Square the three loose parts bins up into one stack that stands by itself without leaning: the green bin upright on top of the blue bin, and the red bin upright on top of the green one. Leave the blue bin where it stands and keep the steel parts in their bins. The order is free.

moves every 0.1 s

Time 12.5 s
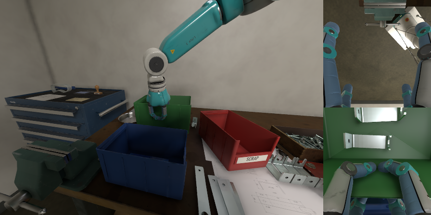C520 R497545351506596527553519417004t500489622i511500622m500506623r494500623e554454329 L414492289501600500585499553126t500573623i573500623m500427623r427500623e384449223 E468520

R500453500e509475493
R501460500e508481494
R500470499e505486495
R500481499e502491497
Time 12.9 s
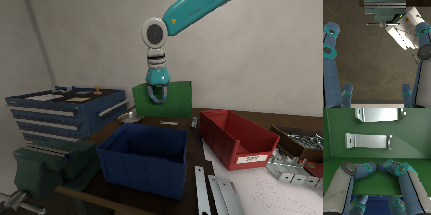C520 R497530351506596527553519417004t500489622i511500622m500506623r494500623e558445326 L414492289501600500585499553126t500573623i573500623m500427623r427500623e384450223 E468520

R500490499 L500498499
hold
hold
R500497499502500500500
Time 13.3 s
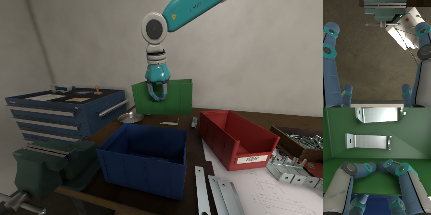C520 R497527351506596526553519417004t500489622i511500623m500506623r494500623e558444326 L414492289501600500585499553126t500573623i573500623m500427623r427500623e384450223 E468520

R500497499
hold
R499495493
R496491483502500500500
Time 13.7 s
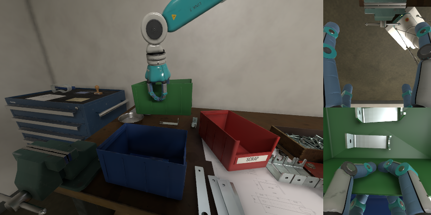C520 R497527350506596527553520417004t500489622i511500623m500506623r494500623e558444326 L414492289501600500585499553126t500573623i573500623m500427623r427500623e384450223 E468520

R492489470502501501500
R488490459502502502500
R486493453
R485495452502501501500e479490492
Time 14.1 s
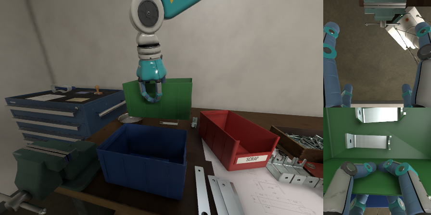C520 R493524337505596528551521417004t500489622i511500623m500506623r494500623e554440324 L414492289501600500585499553126t500573623i573500623m500427623r427500623e384450223 E468520

R485497451502502502500e476490491
R486497450501502502500e474491490
R486498452501502502500e472492489
R487499455502502502500e471494488
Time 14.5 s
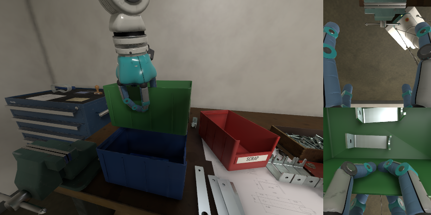C520 R486524313503596528548524416004t500489622i511500623m500506623r494500623e542436320 L414492289501600500585499553126t500573623i573500623m500427623r427500623e384449223 E468520

R489502461501501502500e473497489
R492505471501501501500e478500492
R496504483e485501495
R499501492501500500500e493500497
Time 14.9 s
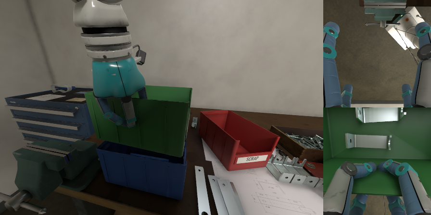C520 R482527301502596529546525415004t500489622i511500623m500506623r494500623e533437316 L414492289501600500585499553126t500573623i573500623m500427623r427500623e384450223 E468520

Re499499499
hold
hold
R502502499
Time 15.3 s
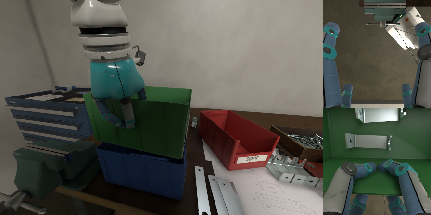C520 R482527300501596528546525415004t500489622i511500623m500506623r494500623e533437316 L414492289501600500585499553126t500573623i573500623m500427623r427500623e384449223 E468520

R504507499501499499500
R503508499
R502506499
hold
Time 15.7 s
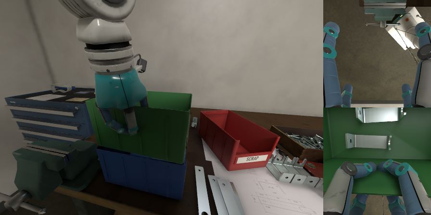C520 R483531300502596528547524415004t500489622i511500623m500506623r494500623e532439317 L414492289501600500585499553126t500573623i573500623m500427623r427500623e384449223 E468520

hold
hold
R500498499500500500500t500509495i487500492m500485490r515500490
Rt500501500i499500500m500499500r501500500
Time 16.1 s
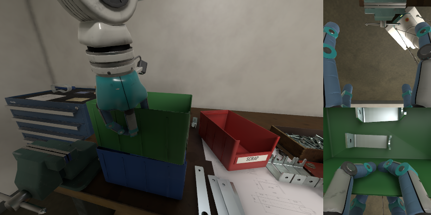C520 R483531300502596527547523415004t500488622i511500623m500506623r494500623e532440318 L414492289501600500585499553126t500573623i573500623m500427623r427500623e384449223 E468520

Rt500498500i501500500m500502500r498500500
Rt500497500i503500500m500503500r497500500
R501499499501500500500t500496499i504500499m500503499r497500499
Rt500495500i505500500m500508500r492500500
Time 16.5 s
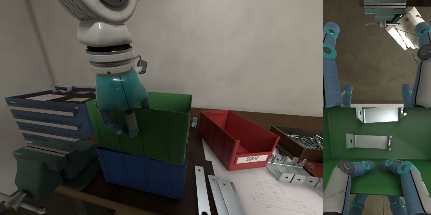C520 R483531300502596528547524415012t500485622i515500623m500510622r490500622e532439317 L414492289501600500585499553126t500573623i573500623m500427623r427500623e384450223 E468520

Ri504500500
Rt500499501i502500501
hold
Rm500502500r498500500
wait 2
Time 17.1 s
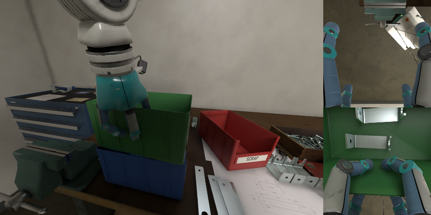C520 R483531300502596528547524415021t500483623i518500624m500517623r483500623e532439317 L414492289501600500585499553126t500573623i573500623m500427623r427500623e384450223 E468520

R500487499t500492500i508500500m500509500r491500500e503490496
R500473499t500491500i509500500m500509500r491500500
R500461499
R503455501
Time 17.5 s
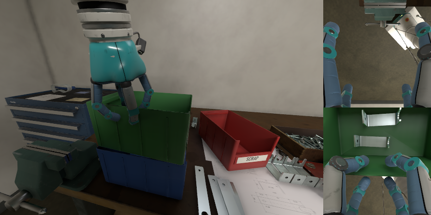C520 R483519300501596528547524415037t500474623i525500624m500525623r475500623e536433316 L414492289501600500585499553126t500573623i573500623m500427623r427500623e384450223 E468520

R512459507499499499500
R523468514497497499500
R533483521496494499500r499500500
R541495526495493498500
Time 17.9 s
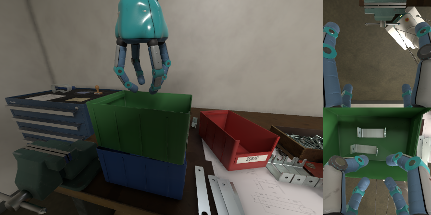C520 R494508308501597524553520417039t500474623i526500624m500526623r474500623e553429317 L414492289501600500585499553126t500573623i573500623m500427623r427500623e384450223 E468520

R544501528495493497500
R543502527495493498500e554510503
R543501527495493498500
R543500527495493498500
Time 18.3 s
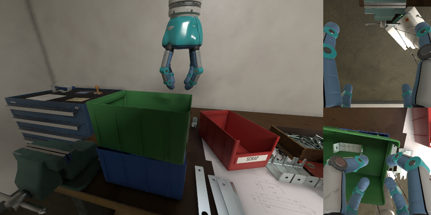C520 R513509320502599516562511422039t500474623i526500624m500526623r473500623e578434319 L414492289501600500585499553126t500573623i573500623m500427623r427500623e384450223 E468520

R544501527495493498500
R544502528495493499500
R543504527495492499500
R542507526495492499500
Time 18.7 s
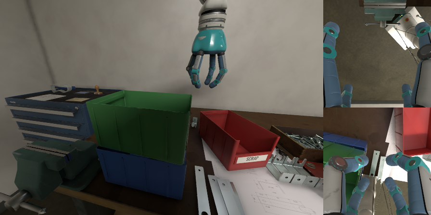C520 R532511332501600508571505429039t500474623i526500624m500526623r473500623e598441315 L414492289501600500585499553126t500573623i573500623m500427623r427500623e384450223 E468520

R538516524496493499500e525512490
R534526522496494499500
R530534519497495499500
R526539516497496499500
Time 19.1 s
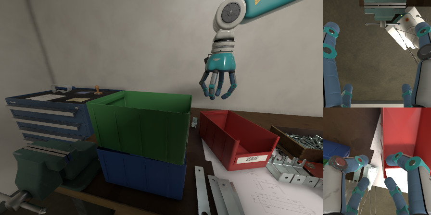C520 R546524341502600502576500435039t500474623i526500624m500526623r473500623e607447312 L414492289501600500585499553126t500573623i573500623m500427623r427500623e384450223 E468520

R520541511498496500500
R513540507499497500500
R507533504
R503524501
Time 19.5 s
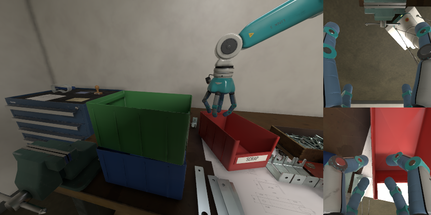C520 R551541345502600500578499438039t500474623i526500624m500526623r473500623e607453314 L414492289501600500585499553126t500573623i573500623m500427623r427500623e384450223 E468520

R501512499500500500500
R501502499
hold
hold
hold
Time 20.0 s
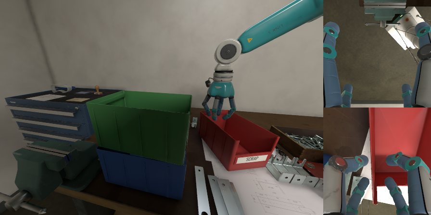C520 R551543345502600500578498438039t500474623i526500624m500526623r473500623e606454315 L414492289501600500585499553126t500573623i573500623m500427623r427500623e384450223 E468520

hold
R496504502500500497500t500505500i494500500m500496500r504500500e489498507
R492511504501500494500e478500514
R493522503501499492500t500505500i494500499m500496500r504500500e472506518
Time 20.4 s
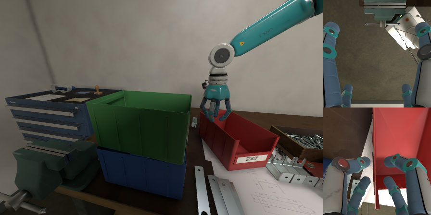C520 R549546346508600501578494438032t500478623i522500624m500523623r476500623e601454319 L414492289501600500585499553126t500573623i573500623m500427623r427500623e384449223 E468520

R497532500501500490500t500505500i494500499m500495500r505500500
R500533499502500491500t500505500i494500500
R501530499502500493500t500505500i495500500m500495500r505500500
R500522499t500505500i495500500m500495500r505500500
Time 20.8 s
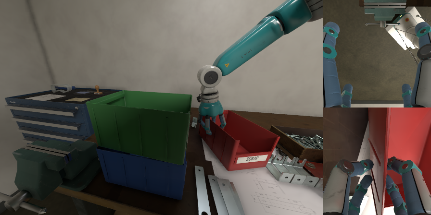C520 R549561346520598502577485438021t500484623i516500623m500518623r481500623e590460326 L414492289501600500585499553126t500573623i573500623m500427623r427500623e384449223 E468520

R500515499500500499500t500505500i494500500m500495500r505500500
R501507499t500505500i495500500m500495500r505500500
Rt500505500i494500500m500495500r505500500
Rt500505500i494500500m500495500r505500500
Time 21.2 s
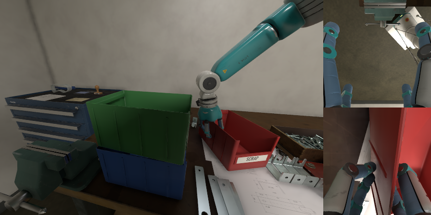C520 R549564346521598502577485438010t500490624i511500624m500513623r487500623e588462327 L414492289501600500585499553126t500573623i573500623m500427623r427500623e384450223 E468520

Rt500502500i494500500m500495500r505500500
Rt500500499i499500499m500495500r505500500
Rm500494500r506500500
Rt500505498i492500497m500496498r504500498
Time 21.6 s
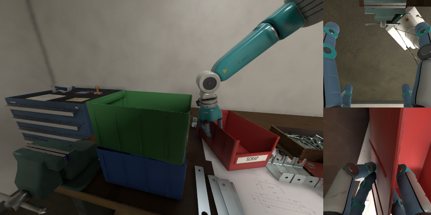C520 R549564346521598502577485438006t500489623i510500624m500509625r490500624e588462327 L414492289501600500585499553126t500573623i573500623m500427623r427500623e384450223 E468520

Rt500510495i484500492m500490493r510500493
Rt500514493i478500487m500483488r516500488
Rt500513493i479500486m500482488r518500488
Ri479500487
Ri480500487
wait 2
R500490499501500497500
